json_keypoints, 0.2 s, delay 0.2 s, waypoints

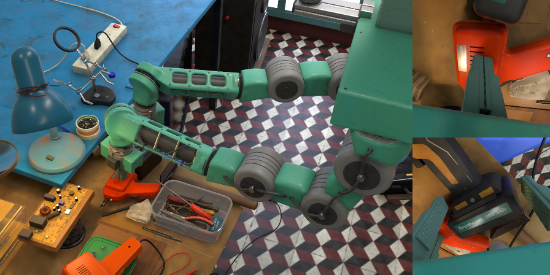R 614 32 60, 6 10 -99, -56 -82 -12, 104. L 618 161 47, 10 -7 -99, -96 24 -12, 0. Base. Camera 74 1093 1204, 22 -70 -68, -94 -33 4
{"right": {"points": [605.8, 20.2, 178.9, 648.4, 83.1, 67.2, 578.9, -18.5, 52.4]}, "left": {"points": [606.0, 169.3, 166.1, 608.7, 163.2, 45.9, 627.9, 158.3, 48.2]}, "base": [0.0, 0.0, 0.000]}

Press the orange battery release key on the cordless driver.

{"right": {"points": [606.7, 19.8, 165.2, 645.8, 76.7, 52.7, 583.1, -12.7, 39.4]}, "left": {"points": [610.1, 175.7, 154.9, 612.4, 168.4, 34.7, 631.7, 163.7, 37.1]}, "base": [0.3, -0.7, 0.000]}
